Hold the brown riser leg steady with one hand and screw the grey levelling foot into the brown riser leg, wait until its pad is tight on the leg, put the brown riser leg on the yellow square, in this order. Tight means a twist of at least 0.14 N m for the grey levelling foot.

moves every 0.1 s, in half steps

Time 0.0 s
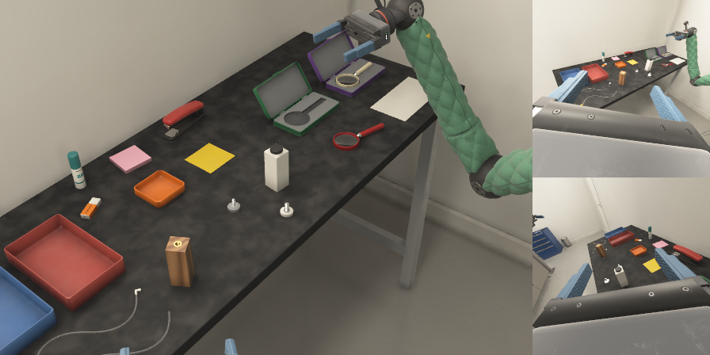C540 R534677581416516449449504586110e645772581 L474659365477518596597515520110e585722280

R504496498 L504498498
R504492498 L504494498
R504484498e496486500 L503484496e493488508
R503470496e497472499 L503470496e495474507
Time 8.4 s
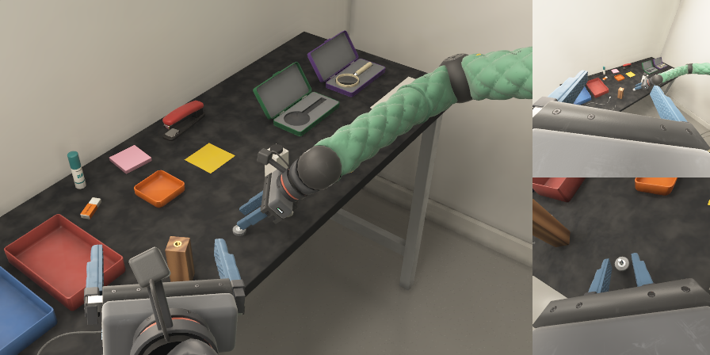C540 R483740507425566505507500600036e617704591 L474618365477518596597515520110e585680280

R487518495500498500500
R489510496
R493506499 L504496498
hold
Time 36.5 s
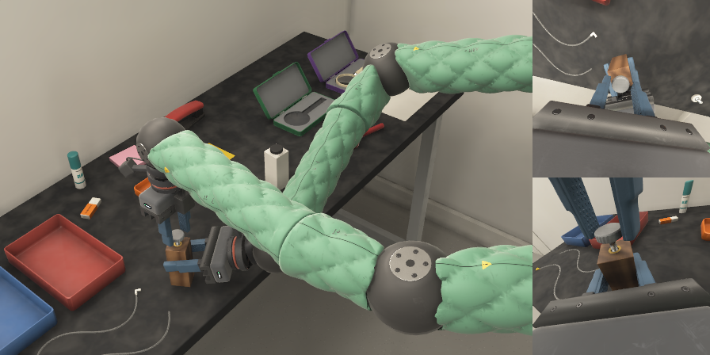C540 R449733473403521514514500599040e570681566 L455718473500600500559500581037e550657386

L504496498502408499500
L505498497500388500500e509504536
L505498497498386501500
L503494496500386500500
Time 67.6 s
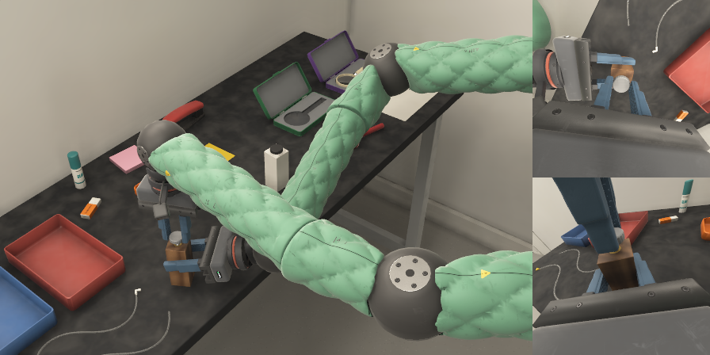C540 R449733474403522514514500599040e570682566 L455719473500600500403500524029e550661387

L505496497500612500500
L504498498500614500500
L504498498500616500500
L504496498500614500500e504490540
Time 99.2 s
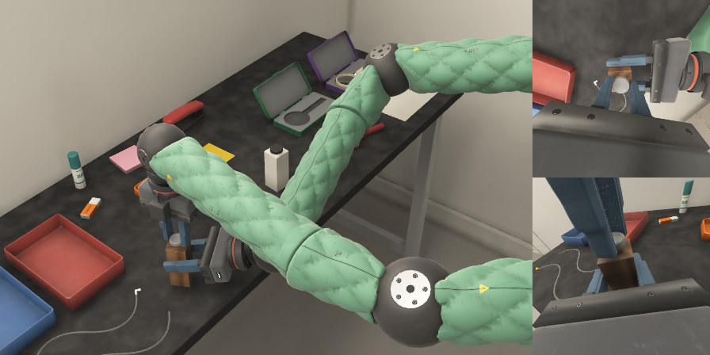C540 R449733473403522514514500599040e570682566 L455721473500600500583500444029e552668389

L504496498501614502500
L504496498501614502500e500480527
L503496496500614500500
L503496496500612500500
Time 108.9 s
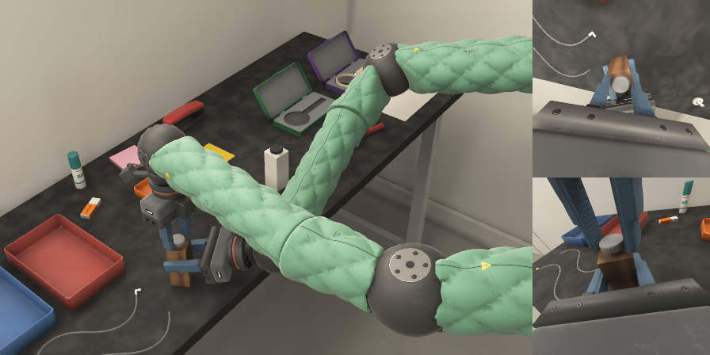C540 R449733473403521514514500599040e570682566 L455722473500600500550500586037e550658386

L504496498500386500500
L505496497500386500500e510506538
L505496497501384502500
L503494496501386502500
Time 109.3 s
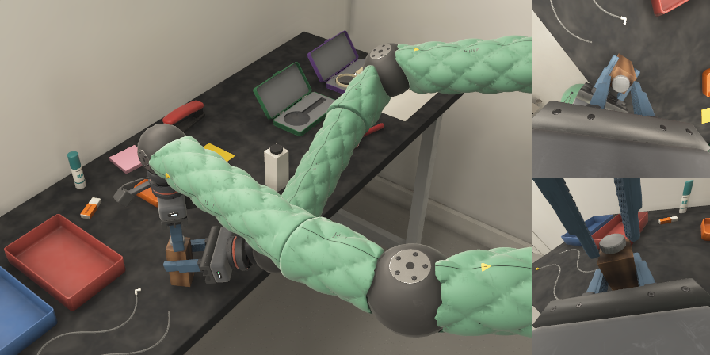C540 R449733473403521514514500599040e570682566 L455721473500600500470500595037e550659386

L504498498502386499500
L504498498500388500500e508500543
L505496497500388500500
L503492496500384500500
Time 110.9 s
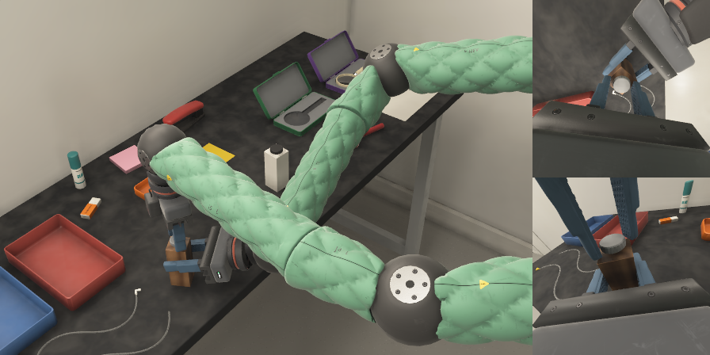C540 R449733473403521514514500599040e570682566 L455721473500600500538500408037e552666388

L506496499502388499500e507500541
L505496497502386499500
L504494498500384500500
L504496498500384500500
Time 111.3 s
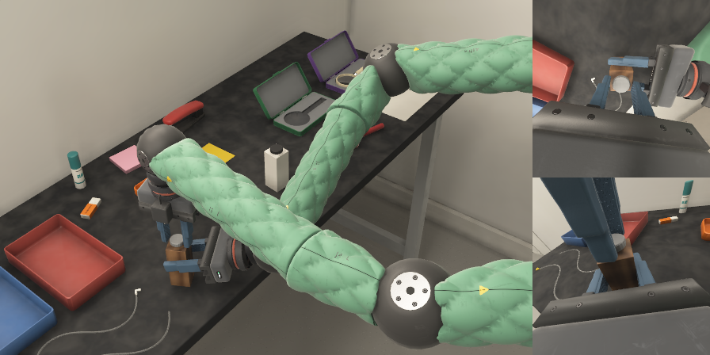C540 R449733473403521514514500599040e570682566 L455721472500600500594500465037e552669389

L504496500500384500500e509498540
L505498497500396500463
L505496497501434502500
L505496497501484502500
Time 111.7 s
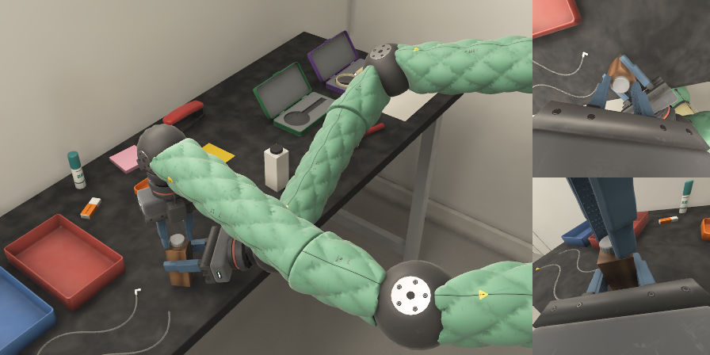C540 R449733473403521514514500599040e570682566 L455722473500600500590500543030e553671390

L504496498500544500500
L504496498500590500500e498474537
L504496498500610500500
L504496498500612500500
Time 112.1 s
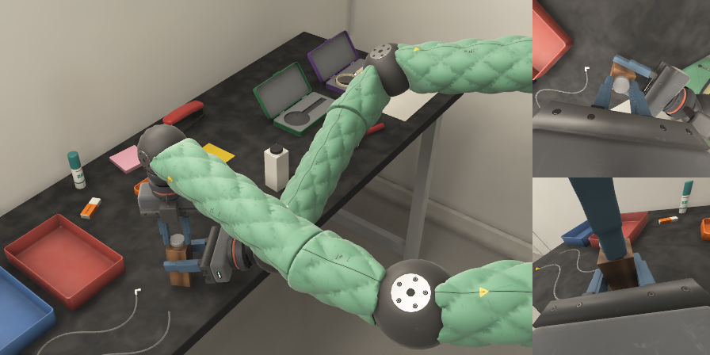C540 R449733473403521514514500599040e570682566 L455722473500600500600500492029e553669389

L504496498500612500500
L504496498500614500500e503478530
L504496498501614502500
L504496498500614500500
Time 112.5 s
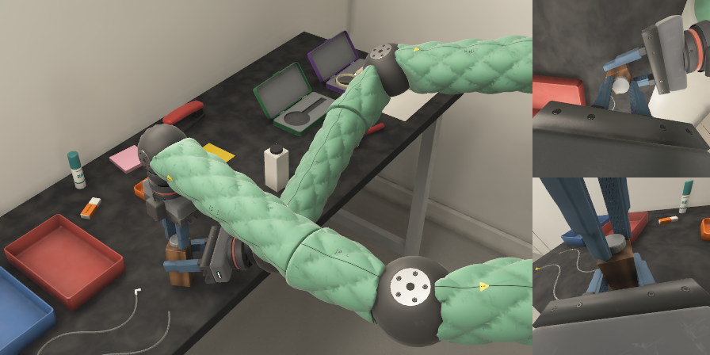C540 R449733473403521514514500599040e570682566 L455722473500600500570500428029e552667389

L504496498500612500500e503482534
L504496498502614499500
L504496498502612499500
L504496498502612499500
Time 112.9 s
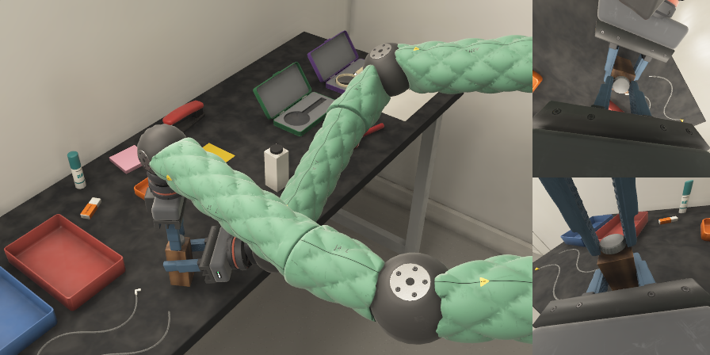C540 R449733474403522514514500599040e570681566 L455722473500600499485499401029e551665388

L504496498502614499500e504482531
L504496498502616499500
L504496498500614500500
L504496500502612499500
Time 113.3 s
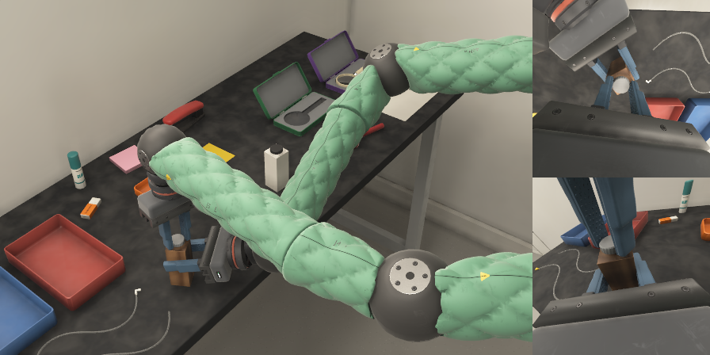C540 R449733474403522514514500599040e570682566 L455722473500600499416499445029e551663388

L504496500502612499500
L504496500502614499500e506488535
L504496500502612499500
L504496500502616499500
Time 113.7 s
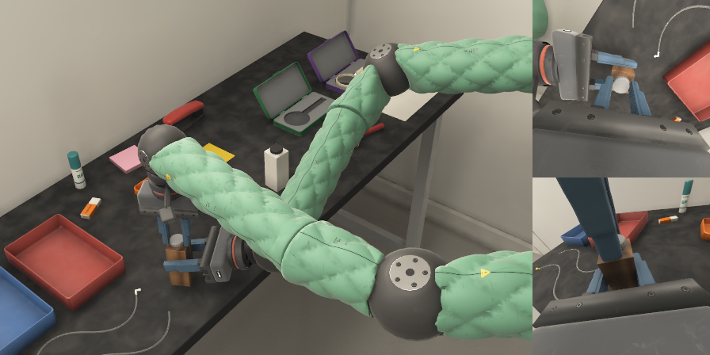C540 R449733474403522514514500599040e570682566 L455722473500600500403500524029e550661387

L504496500500614500500
L505496497500614500500e504492536
L505496497500612500500
L504496498499612498500
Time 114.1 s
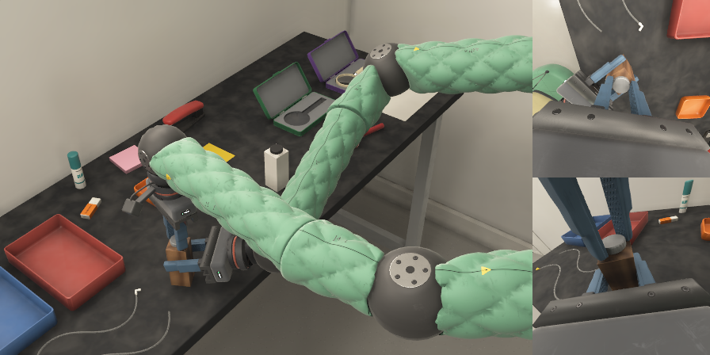C540 R449733473403521514514500599040e570682566 L455722472499600500452500588029e550660386

L504496500499612498500e507490546
L504496500500616500500
L505496497500612500500
L505496497500606500515
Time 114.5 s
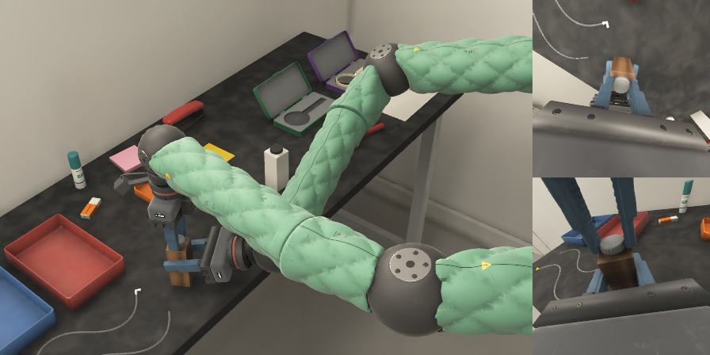C540 R449733473403521514514500599040e570682566 L455722473499600500531501595029e550658386

L504496498502572499508
L504496498502528499500
L504496498500506500500
hold
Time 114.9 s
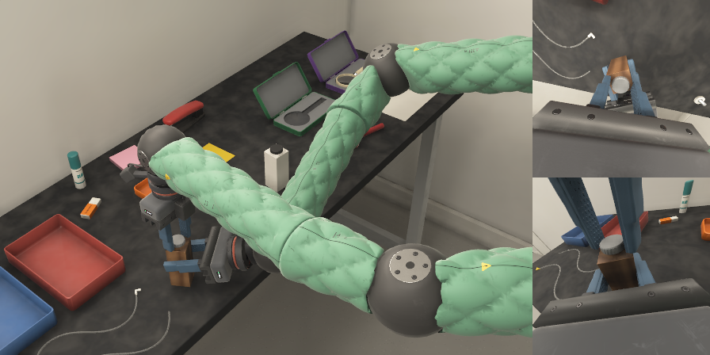C540 R449733473403521514514500599040e570682566 L455722473500600500560500580037e550659386

hold
hold
hold
L505496497500454500500e506498539
L505496497500408500500
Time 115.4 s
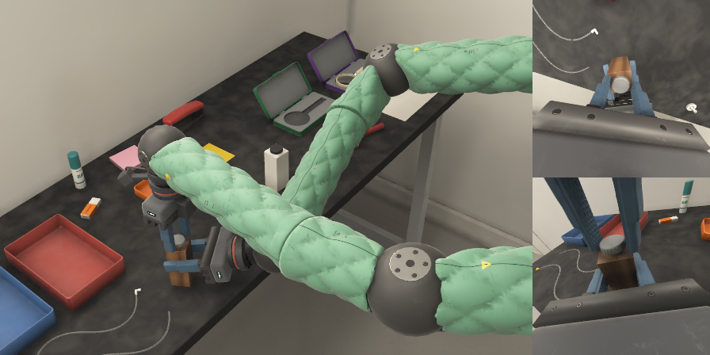C540 R449733473403521514514500599040e570682566 L455722473500600500541500591037e550658386

L504494498500388500500
L504496498500388500500
L504498498500386500500e510506539
L505498497500386500500
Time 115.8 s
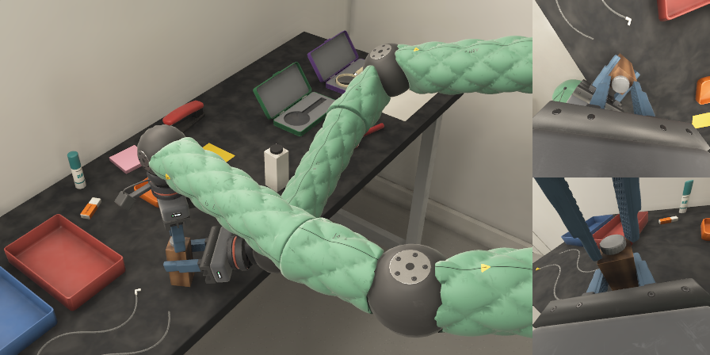C540 R449733473403521514514500599040e570682566 L455722473500600500470500595037e550660387

L505494496501388502500
L505496497501386502500e507506537
L504496498500386500500
L504494500502384499500
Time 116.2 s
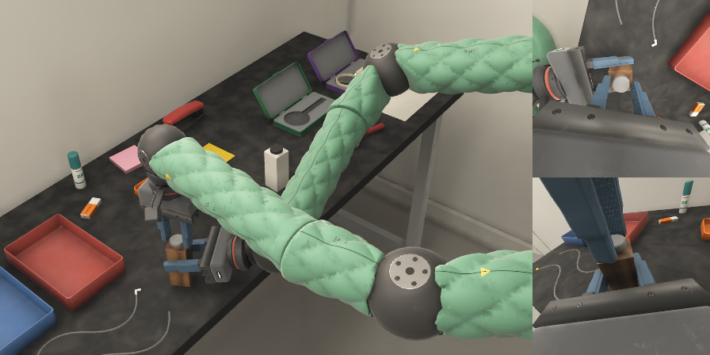C540 R449733473403521514514500599040e570682566 L455722473500600500409500542037e550661387

L505498497500388500500
L503498496500384500500e509502540
L504496498500386500500
L503494496500386500500
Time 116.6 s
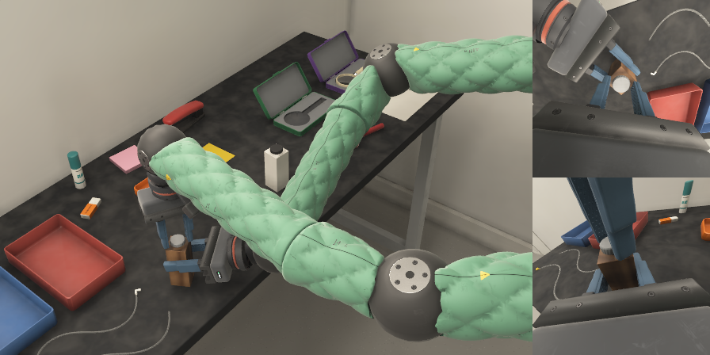C540 R449733473403521514514500599040e570682566 L455722473500600500412500452037e551662387

L505496497500388500500
L505498497500386500500e510502538
L504496498501386502500
L504494498501388502500
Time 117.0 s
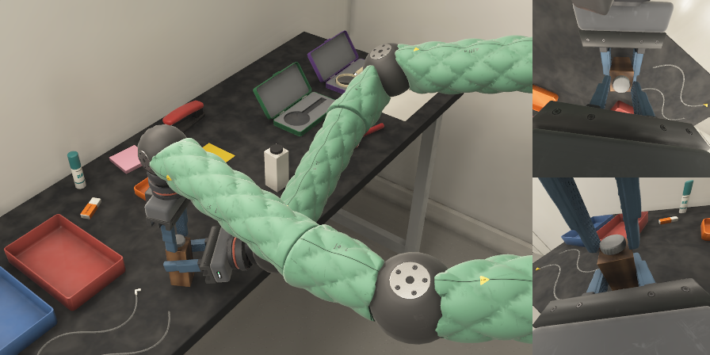C540 R449733473403521514514500599040e570682566 L455722473499600500476500403037e551664388

L505496497502386499500
L504496498502384499500e507498541
L504498498500384500500
L504494498500386500500
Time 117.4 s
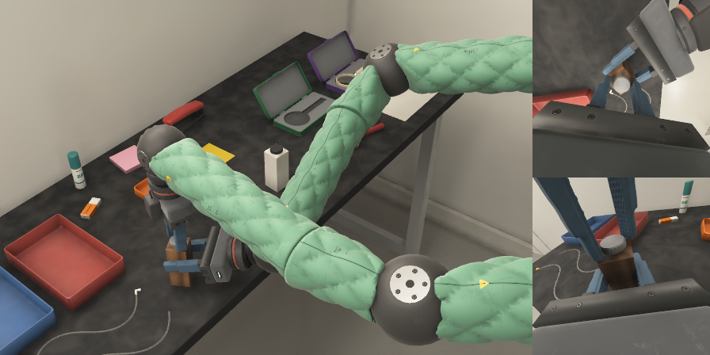C540 R449733473403521514514500599040e570682566 L455722473500600500547500412037e552666388

L506496499500384500500
L505496497500386500500e508500539
L504496500501388502500
L504496498501386502500
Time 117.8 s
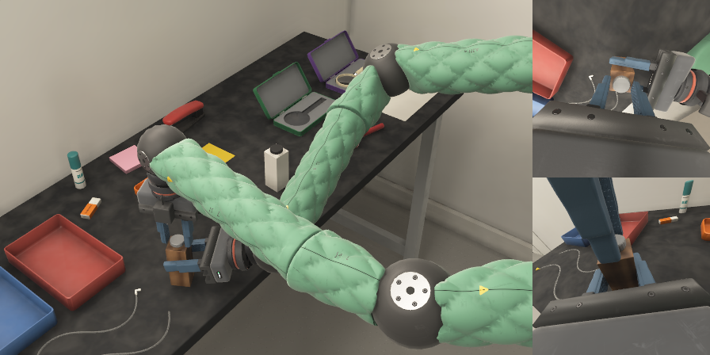C540 R449733473403521514514500599040e570682566 L455722473500600500599500486037e552668389

L504496498500384500500
L504496498500394500463e507494541
L504496500500436500500
L505496496500486500500
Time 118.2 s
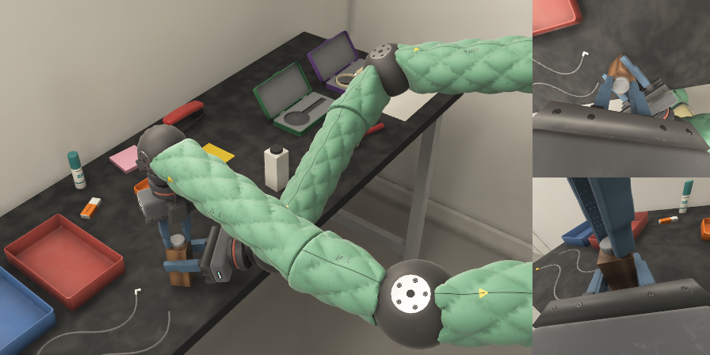C540 R449733473403521514514500599040e570682566 L455722473500600500590500544029e553670390

L505496496500546500500
L505496497500590500500
L504496498500610500500
L504496498500614500500e502476530
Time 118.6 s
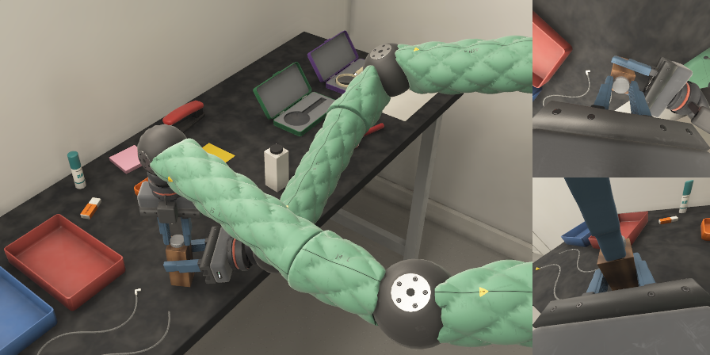C540 R449733473403521514514500599040e570682566 L455722473500600500600500493029e553669390

L504496498500614500500
L503496496500614500500
L503496496500614500500e502480532
L504496498503614501500
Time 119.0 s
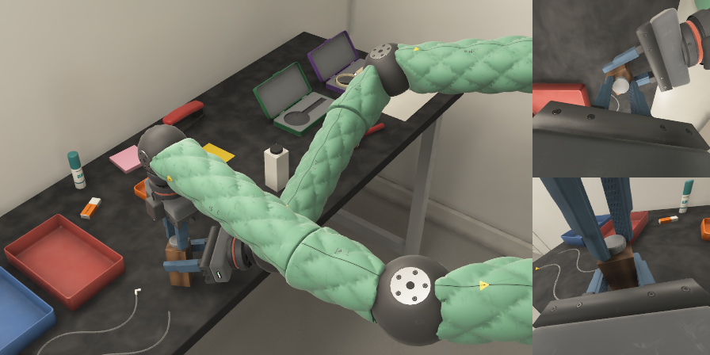C540 R449733473403522514514500599040e570682566 L455722473500600500553500415029e552667389

L504496498502612499500
L504496498500612500500
L504496498501614502500e500482531
L504496498501616502500
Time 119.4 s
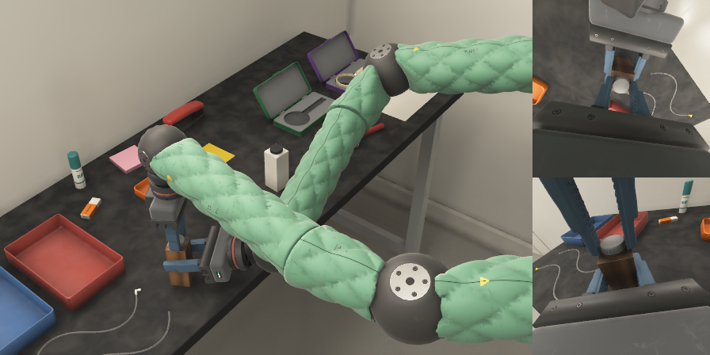C540 R449733474403521514514500599040e570682566 L455722473500600500474499403029e551665388

L504496498502614499500
L504496498502612499500
L504496498502614499500
L504496498502614499500e502486537
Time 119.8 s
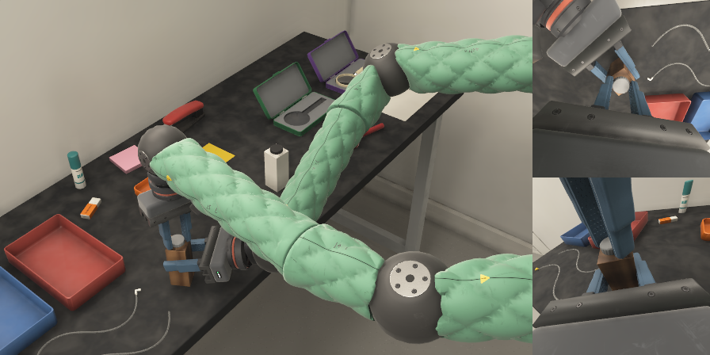C540 R449733474403522514514500599040e570682566 L455722472500600499411499454029e551663387

L504496500502612499500
L504496500502612499500
L504496500500614500500
L504496500500616500500e504488540
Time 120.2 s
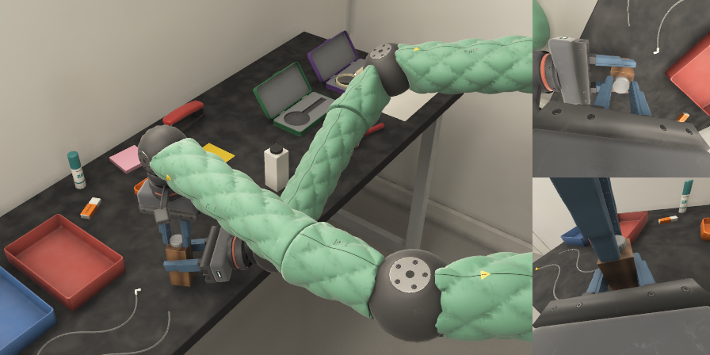C540 R449733474403522514514500599040e570682566 L455722472499600500403499524029e550662387

L504496500502614499500
L504496500501612497500
L504496500500614500500
L506496499500616500500e503492538
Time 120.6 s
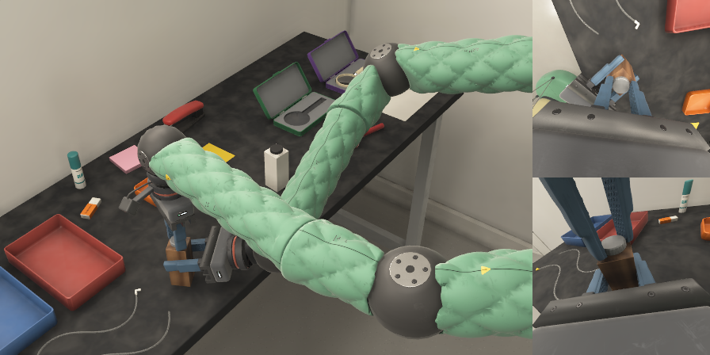C540 R449733474403521514514500599040e570682566 L455722473499600500461500592029e550660387

L506496499500614500500
L505496497500614500500
L504496500500612500500
L504496498500604500515e506494539
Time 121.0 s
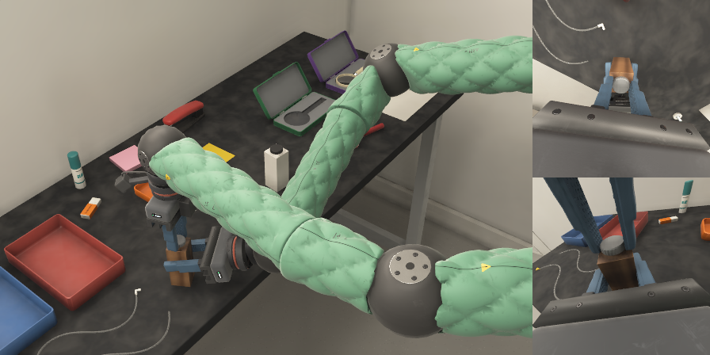C540 R449733473403521514514500599040e570682566 L455722473500600500540500592029e550659386

L505496497500570500508
L505496497500532500500
hold
L504496498
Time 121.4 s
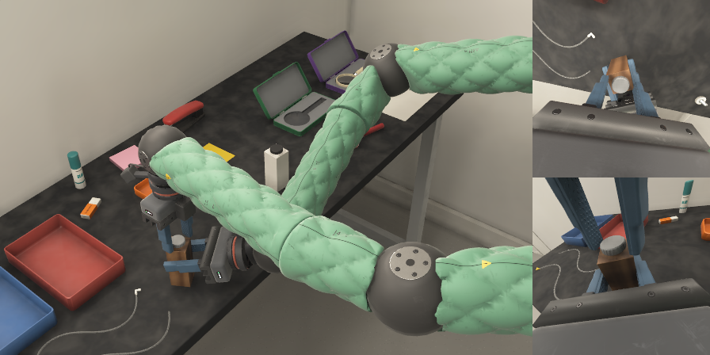C540 R449733473403521514514500599040e570682566 L455722473500600500560500580044e550658386

hold
hold
hold
hold
L504496498500454500500
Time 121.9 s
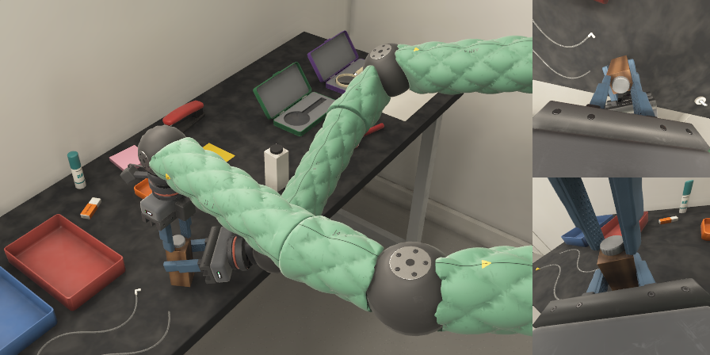C540 R449733473403521514514500599040e570682566 L455722473500600500560500580037e550658386

L504496498500408500500
L505496497500388500500e509506540
L505496497501386502500
L503496496501386502500
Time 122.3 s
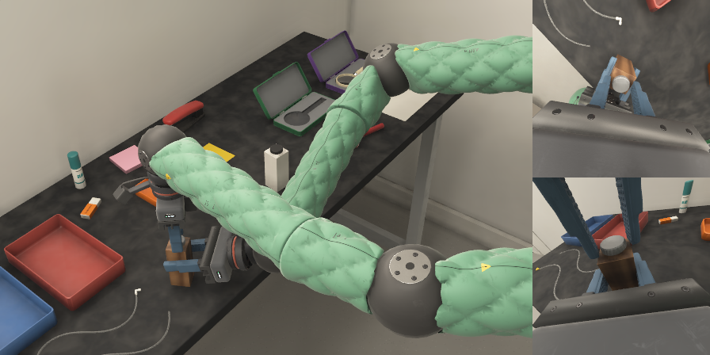C540 R449733473403521514514500599040e570682566 L455722473499600500481500598037e550659386

L504498498502386499500
L504496498502384499500e508506543
L505496497500386500500
L504494498500386500500
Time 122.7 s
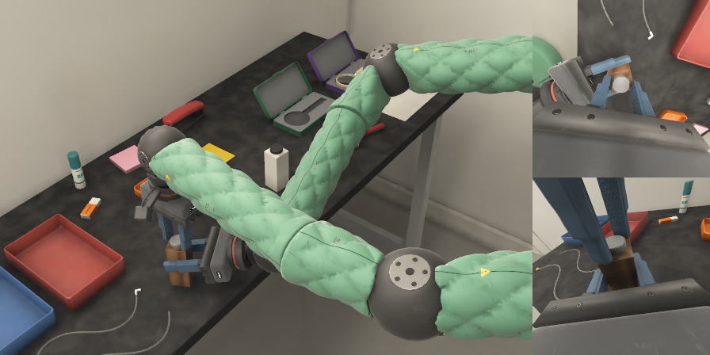C540 R449733473403521514514500599040e570682566 L455722473500600500414500552037e550661386

L504496498500384500500e508502543
L504496498500384500500
L505496496500386500500
L505496497500386500500
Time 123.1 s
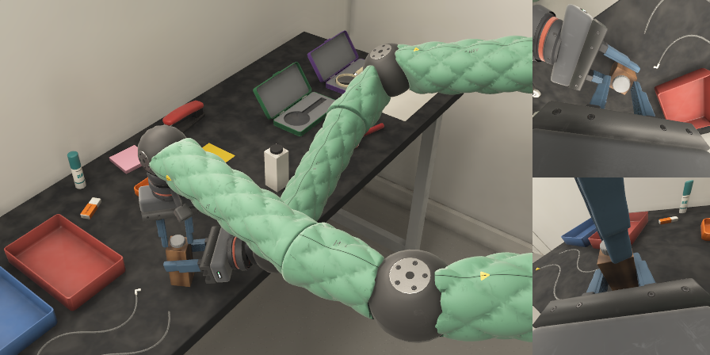C540 R449733473403521514514500599040e570682566 L455722473500600500404500472037e551662387

L504496498500386500500e509502542
L504498500500384500500
L504496498500388500500
L505496497500388500500e509502540
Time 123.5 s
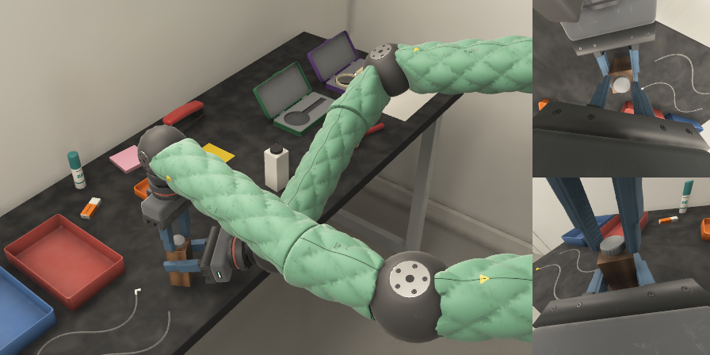C540 R449733473403521514514500599040e570682566 L455722473500600500456500410037e551664388

L505496497501384502500
L503496496501384502500
L504496498502388499500e509500540
L504496498502384499500
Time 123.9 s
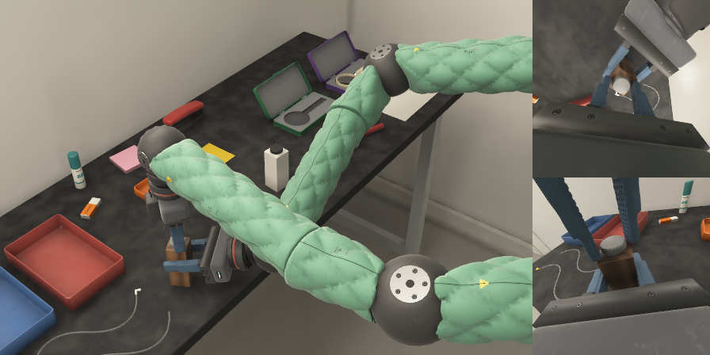C540 R449733473403521514514500599040e570682566 L455722473500600500538500408037e552666388

L504496498500386500500
L505498497500388500500
L506496499500388500500e508500539
L504494500501386502500
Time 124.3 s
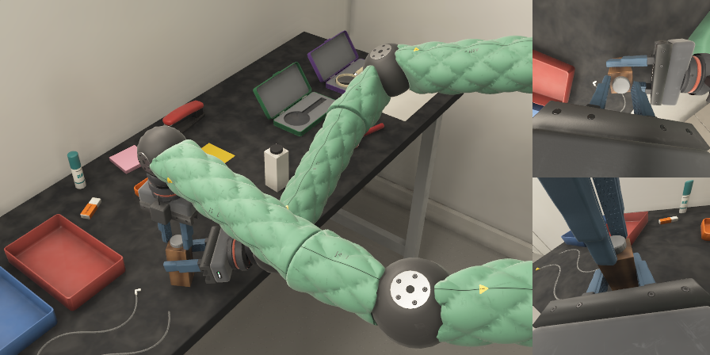C540 R449733473403521514514500599040e570682566 L455722473500600500589500455037e552668389

L504494498501384502500
L505496497500388500500e507498541
L505498497500392500463
L504496498500432500500
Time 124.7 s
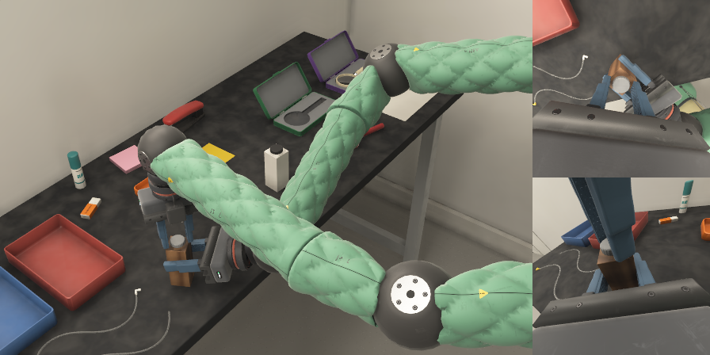C540 R449733473403521514514500599040e570682566 L455722473500600500594500534037e553670390

L504496498500484500500
L504494498500546500500
L504494498500590500500
L504494498500610500500e503476530
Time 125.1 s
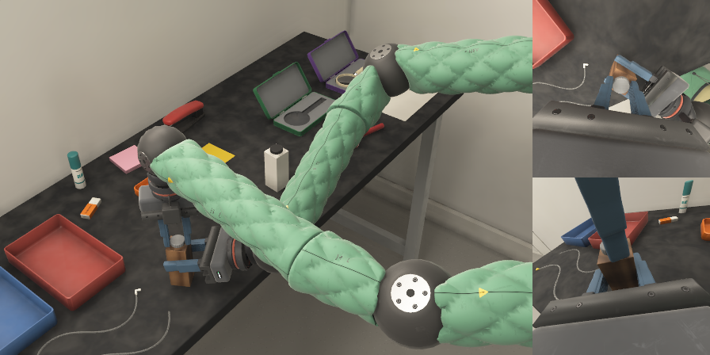C540 R449733473403521514514500599040e570682566 L455722473500600500600500503029e553670390

L504494498501614502500
L504494498501614502500
L504496498500614500500e501478533
L504494498500612500500
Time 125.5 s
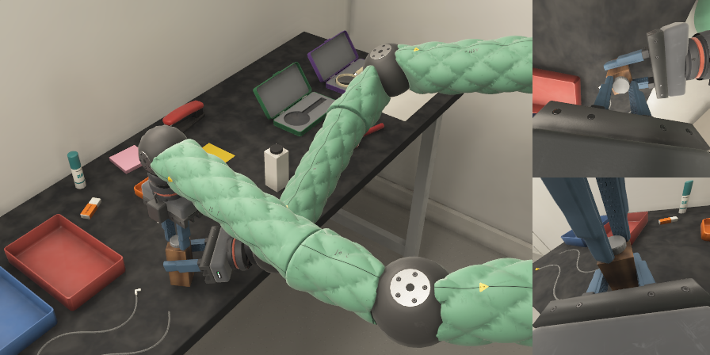C540 R449733474403521514514500599040e570682566 L455722473500600499570500429029e552667389

L504494498502612499500
L504496498502614499500
L504496498500612500500e503480534
L504494498500614500500
